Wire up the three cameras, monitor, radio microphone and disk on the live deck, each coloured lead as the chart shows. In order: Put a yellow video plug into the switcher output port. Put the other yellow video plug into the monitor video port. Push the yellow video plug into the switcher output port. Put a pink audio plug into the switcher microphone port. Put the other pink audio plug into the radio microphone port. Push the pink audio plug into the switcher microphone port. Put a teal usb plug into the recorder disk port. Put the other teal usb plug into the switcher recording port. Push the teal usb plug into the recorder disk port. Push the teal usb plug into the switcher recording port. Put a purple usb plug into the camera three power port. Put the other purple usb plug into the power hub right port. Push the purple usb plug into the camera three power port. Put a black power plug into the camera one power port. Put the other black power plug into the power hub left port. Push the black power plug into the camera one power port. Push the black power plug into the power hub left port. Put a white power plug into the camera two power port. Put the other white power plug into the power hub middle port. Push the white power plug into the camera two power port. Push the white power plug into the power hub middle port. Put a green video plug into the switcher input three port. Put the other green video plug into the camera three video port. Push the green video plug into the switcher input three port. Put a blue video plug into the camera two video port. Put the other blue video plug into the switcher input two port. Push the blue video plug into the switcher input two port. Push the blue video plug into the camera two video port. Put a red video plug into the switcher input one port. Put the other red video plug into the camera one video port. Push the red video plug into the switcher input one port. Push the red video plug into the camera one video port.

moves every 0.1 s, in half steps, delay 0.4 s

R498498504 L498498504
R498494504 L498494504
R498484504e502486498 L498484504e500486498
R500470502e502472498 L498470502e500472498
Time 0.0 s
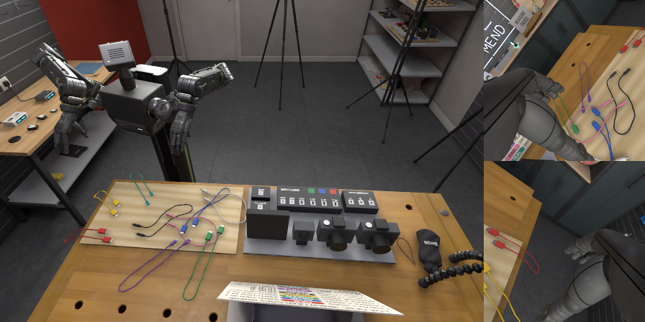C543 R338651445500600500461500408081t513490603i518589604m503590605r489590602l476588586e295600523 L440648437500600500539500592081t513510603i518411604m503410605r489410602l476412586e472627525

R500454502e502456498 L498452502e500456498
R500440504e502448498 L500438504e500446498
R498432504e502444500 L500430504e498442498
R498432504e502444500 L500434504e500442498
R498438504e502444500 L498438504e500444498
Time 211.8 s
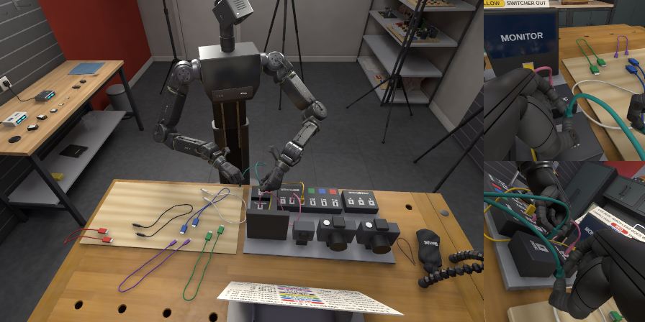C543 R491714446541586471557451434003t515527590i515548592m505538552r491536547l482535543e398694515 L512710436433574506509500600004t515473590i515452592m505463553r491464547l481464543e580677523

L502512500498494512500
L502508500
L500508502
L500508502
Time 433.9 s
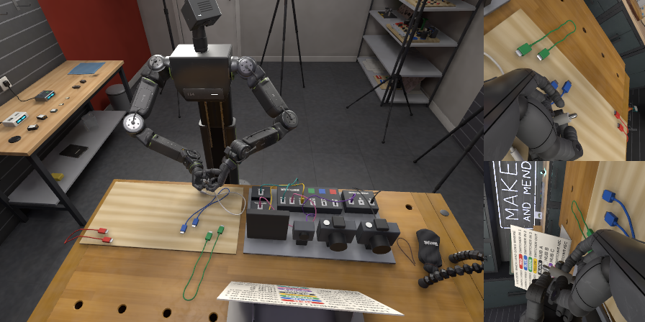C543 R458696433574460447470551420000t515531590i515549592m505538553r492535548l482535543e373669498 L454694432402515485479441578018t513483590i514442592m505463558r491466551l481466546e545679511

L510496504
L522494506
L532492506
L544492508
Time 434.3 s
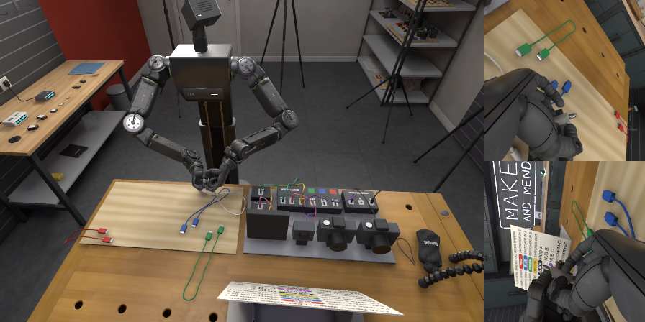C543 R458696433574460447470551420000t515531591i515549592m505538553r492536547l482535543e373669498 L454694432402515485479441578016t514480591i514442592m506463562r491465554l482467549e545679511

L552490510
L554490510
L550490510
hold
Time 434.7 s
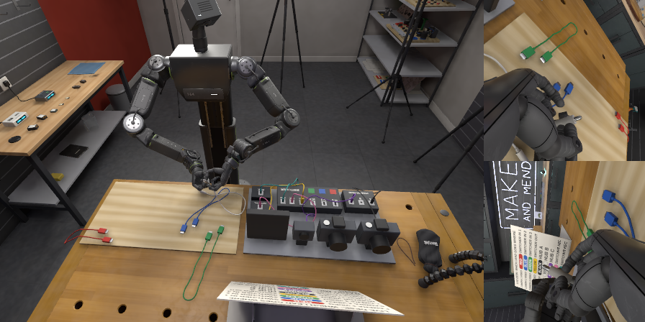C543 R458696433574460447470551419000t515531591i515549592m505538553r492536547l482535543e373669498 L459694432402515485479441578015t514480591i514442592m506463562r492466555l482467550e548677512

L516496504
hold
L500498502
hold
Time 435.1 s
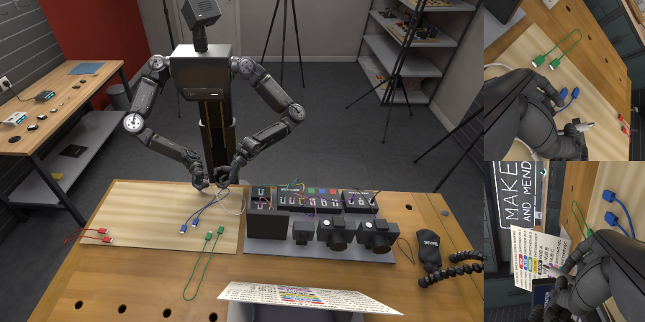C543 R458696433574460447470551419000t515531591i515549592m505538553r492536547l482535543e373669498 L467692434402516485479441578015t514480591i514442592m506463562r492466555l482467550e554673515

hold
hold
hold
R480496494506496498500 Lt499505500i499495500
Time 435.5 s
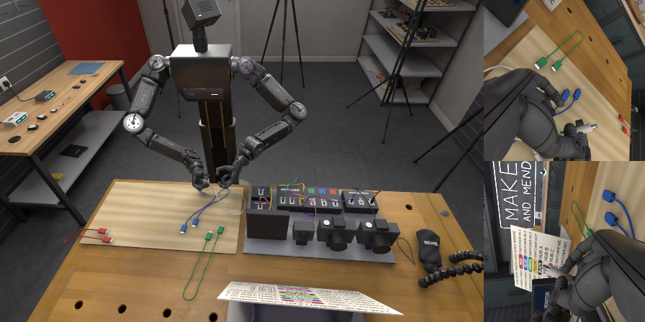C543 R458696433574460447470551420000t515531590i515549592m505538553r492536547l482535543e373669498 L468692434402515485479441578015t514480591i514442592m506463562r492466555l482467550e555672515

R460494482512494498500 Lt499506500i499494500
R434492469518490496500
R416488459524488496500 L496498504498502498500
R402488453528486494500 L494502506492512490500
R394486447530486494500e426438511 L492506510484524480500
R390486447532484494500t501508496i502492495r499501500 L490514516472538470500
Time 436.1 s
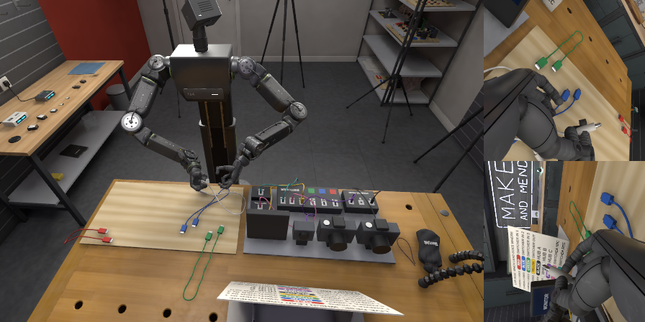C543 R454696431575462447472555421000t515531590i515549592m505538553r492536547l482535543e369667498 L468692434402515485479441578023t513485591i513436592m506463562r492466555l482467550e555672515

R390486447532484496500t501509495i502490494 L488518520464550460500
R392484447530484496500t501510495 L484520524458558454500
R398486449530484496500t501511494i502489493 L480520526456562450500
R410488455526486496500 L478526528454564450500
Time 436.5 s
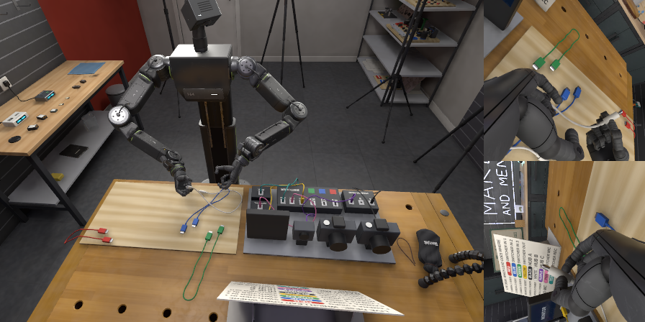C543 R441694424578467447479566428000t515531590i515549592m505538553r492536547l482535543e360660499 L467693434403521492481446582024t513486591i513436592m506463562r492466555l482467550e555671514

R424492465522490498500 L474534530454564448500
R446498480t502511494i500488492 L468550532454564448500
R468498490508498500500 L462564534454564448500e464500464
L458574536454564450500e458506464
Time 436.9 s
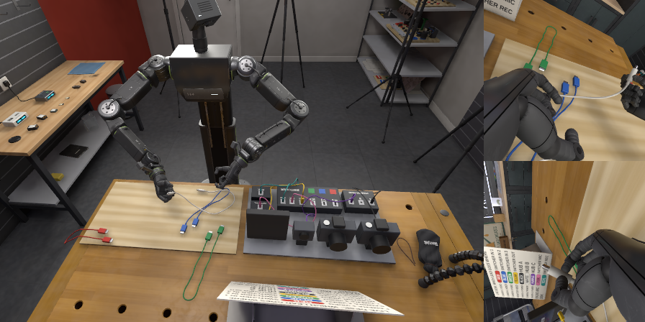C543 R425692415582473449487578438000t515531590i517549592m505538553r491536547l482535543e350654503 L465697438411545513498468595024t513486591i513436592m506463562r492466555l482467550e556667510

R498498502 L456578538456562452500e454510464
Rt502508496i502492495 L460572534460554456500
Rt501505498i501495497 L466560530466544464500
L478538520478530476500
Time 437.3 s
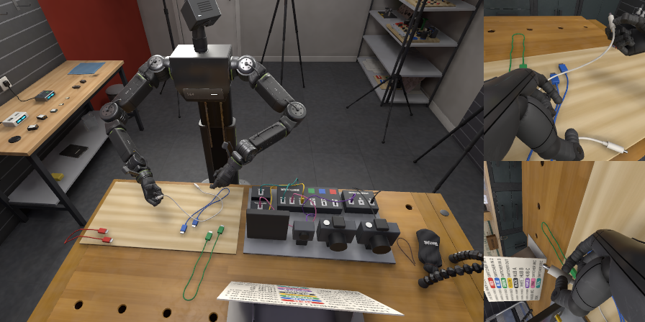C543 R417692411584477450490582444000t515531590i515549591m505538553r491536547l482535543e348662509 L460706443435572526526489596024t513486591i513436592m506463562r492466555l482467550e552666505

L488520512488516486500
hold
hold
hold
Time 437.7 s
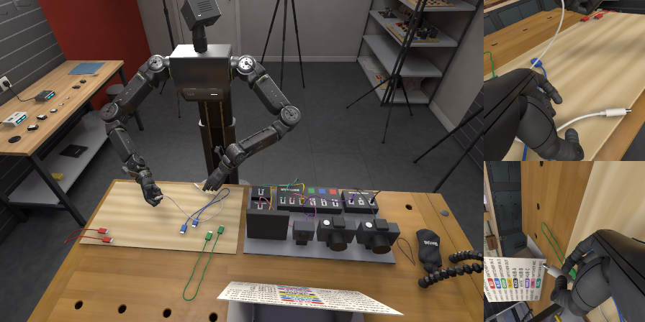C543 R416692411584477450490583445000t515531591i515549592m505538553r491536547l482535543e348662510 L455718448462589524551499586024t513486591i513436592m506463562r492466555l482467550e546667500

hold
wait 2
R502496504
L500498504
hold
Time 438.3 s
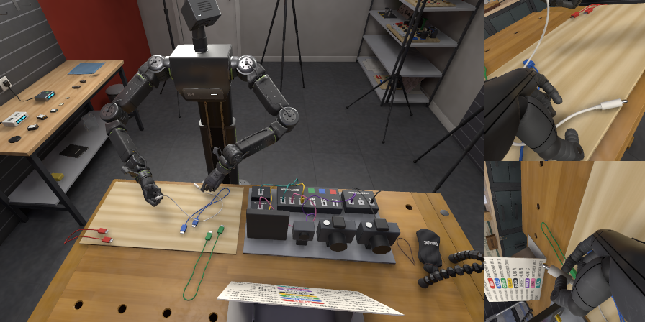C543 R416692411584477450490583445000t515531591i515549592m505538553r491536547l482535543e348662510 L454720449466591523555500583024t513486591i513436592m506463562r492466555l482467550e544668499

hold
L500498502
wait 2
Ri501494496 L488494514502516500500
L476492528504532502500
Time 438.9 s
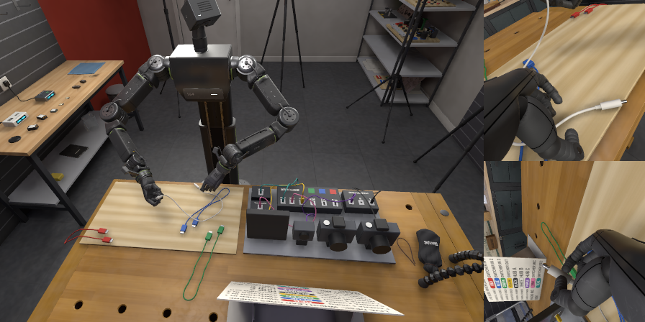C543 R417692411584477450490583445000t515531591i515549592m505538553r491536547l482535543e348662509 L454720449466591523555500583024t513486591i513436592m506463562r492466555l482467550e544668499

L458496542502544502500
Rt500506497 L450502548498544502500
L458504540496532500500
Ri501493496
hold
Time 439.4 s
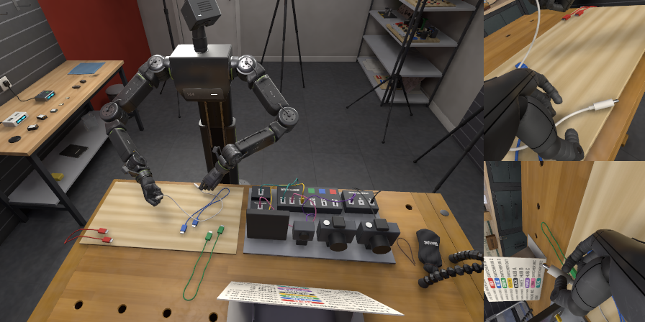C543 R417692411584477450490583445000t515530591i515549591m505538553r491536547l482535543e348662509 L451719452469591528565499576024t513486591i513436592m506463562r492466555l482467550e542667497

hold
hold
hold
L488508500t501495500i501505500
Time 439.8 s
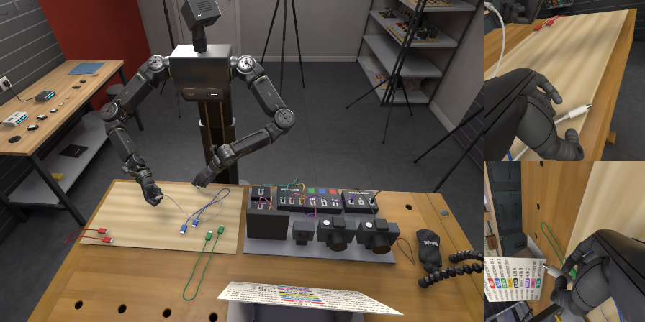C543 R416692411584477450490583445000t515530591i515549591m505538553r491536547l482535543e348662509 L446720457473591530575500566024t513486591i513436592m506463562r492466555l482467550e539668496

L478520496
L470536496i501506500
L470546496i500505500
L478546498i500505500
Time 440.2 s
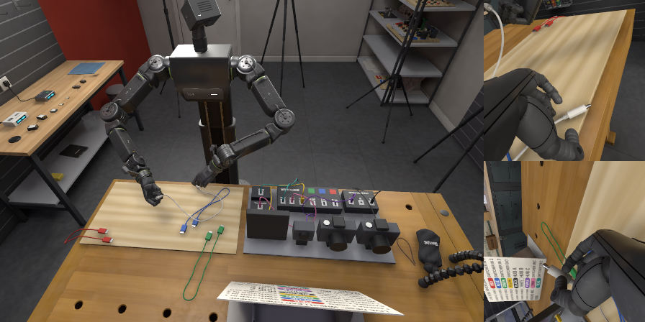C543 R417692411584477450490583445000t515530591i515549591m505538553r491536547l482535543e348662509 L446720457473591530575500566023t513485591i513437592m506463562r492466555l482467550e539668496

L488540500t500498500i500506500
L496526502t500497500i501506500
L500514502t501496500i501506500
Lt501496500i501506500
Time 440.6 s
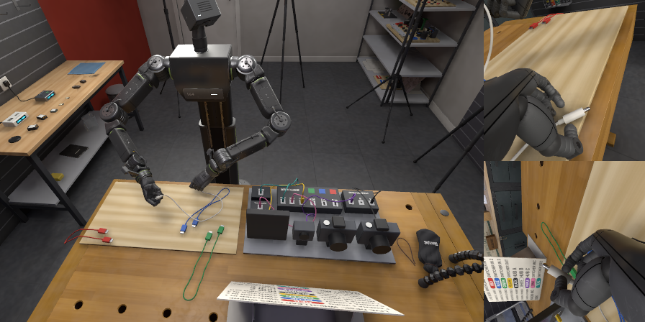C543 R416692411584477450490583445000t515530591i515549591m505538553r491536547l482535543e348662509 L441727456473591531575500566015t514480591i514444592m506463562r492466555l482467550e534672495

R502498502 Lt500496500i501505500
Lt499496500i500505500
Lt499496500i500505500
Lt499500500i500501499
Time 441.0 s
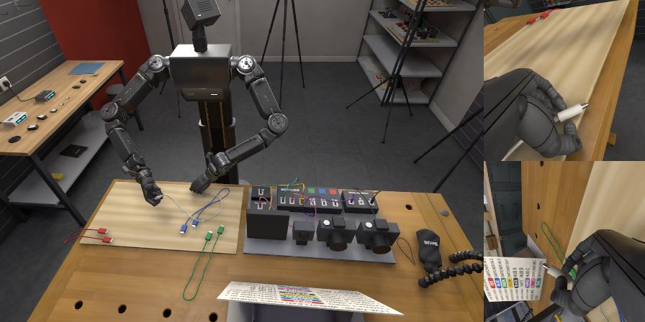C543 R417692411584477450490583445000t515530591i515549591m505538553r491536547l482535543e348662509 L441729455473591530575500566008t515477590i515451592m506463562r492466555l482467550e532673495

Lt500497499i501503498m500500499r500500499l500500499
Lt500495497i501505496m500500497r500500497l501500498
Lt500494498
Lt500494498i501507497m500500497l501500498
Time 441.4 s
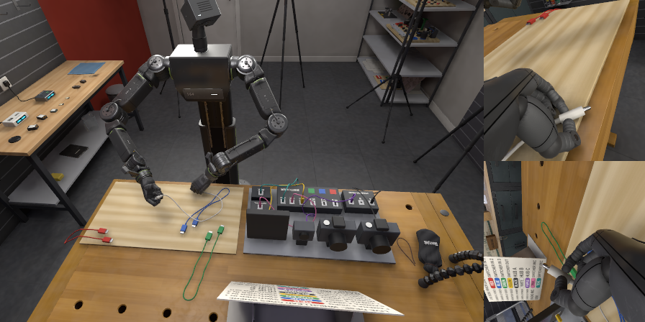C543 R417692411584477450490583445000t515530591i515549591m505538553r491536547l482535543e348662509 L440729455473592530575500566004t515475590i516455592m506463562r492466555l482467550e532673495

Lm500500497r500500498l501500498
Lr500500498
Lm500500497r500500498l500500498
R500494504502500500500 L502496504t500491496i502509495r500500498l500500498
R500488506506498500500 L502484504t500489495i502511494m500500498r500500498
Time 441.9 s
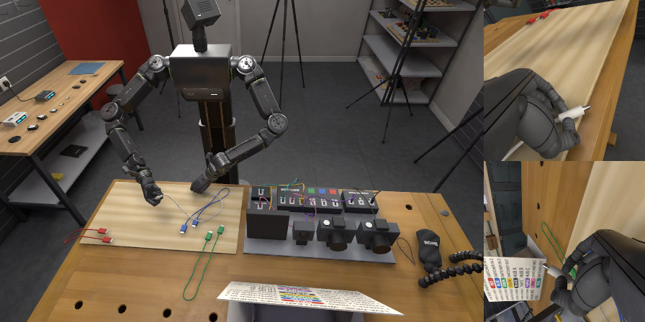C543 R417692411584477450490583445000t515530591i515549591m505538553r491536547l482535543e348662509 L440730455473592530575500566002t515473590i516455591m506463558r492466552l482467548e532673495

R498478510510494500500 L502466502t500488495m500500498r500499498l500500498
R496468514514492498500 L500444502t501492497i502508496r500499498l500499498
R494460516518490498500e482470502 L506426498496502498500t501495498i501505497m500499498e518464484
R492454520522490498500e480460500 L512410494488502496500r500499499
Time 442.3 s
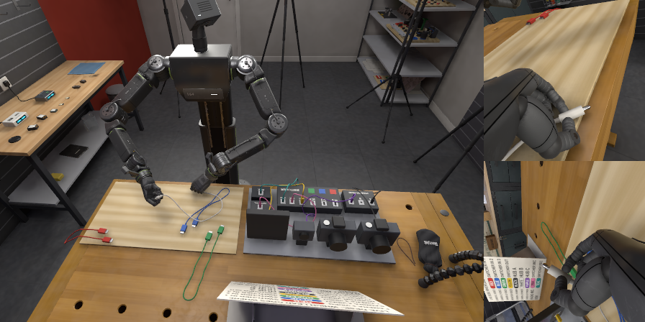C543 R417692411584477450490583445000t515530591i515549591m505538553r491536547l482535543e348662509 L441730455473592530575500566002t515473590i516455591m506463555r492466550l482467545e532673495

R492448522526492500500e478450500 L526400486476506490500t501493497i502507496l500499499
R492444524528494502500e476438500 L540396478462508484500t501492496i501508495
R492442526530496504500t500508496i502492496e478430498 L550394470452510478500t501491496i500509494r499499499
R492438528532500504500t500509495i502491495e478420500 L556396464448510474500t501489495i498510494
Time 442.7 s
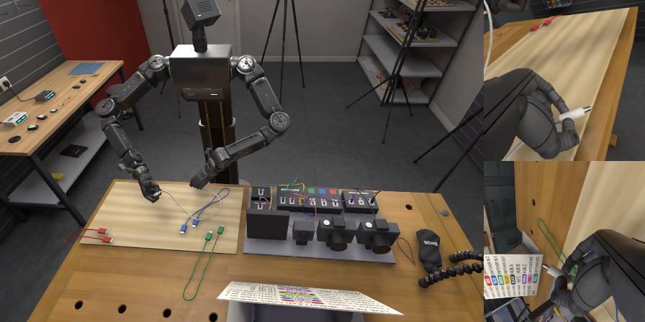C543 R416687413585480452493587451000t515530591i515549591m505538553r491536547l482535543e345657509 L441721455474592530575500566003t515474590i516455592m506462553r492465548l482466543e534670494

R494438530532506506500t501510494i502489494e482418500 L558398462446512472500t502488494i499511493
R492440532532510508500t501511494i502488493e484418502 L558400460448512472500
R494442532530514510500 L558400460448512470500
R494444530528516512500 L558400460450512470500
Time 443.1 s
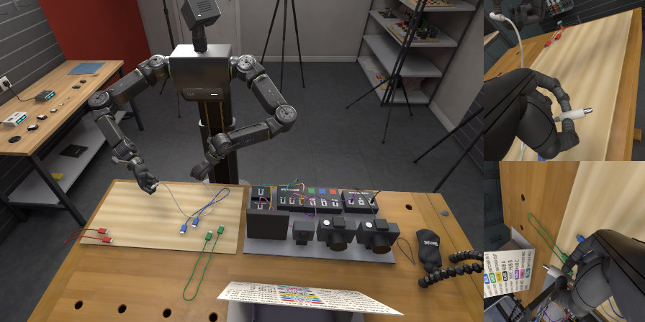C543 R414678417587490452493594467000t515531591i516549591m505538553r491536547l482535543e340644509 L448703450485599508579507561002t514473590i517456591m506462552r491464547l482465543e542659492

R494444530528518512500 L558400460448512470500
R494444528526520512500 L558402460448510470500
R494446528526522510500 L556402462446510468500
R494448526524520510500 L556402462446508468500t502491496i501507496
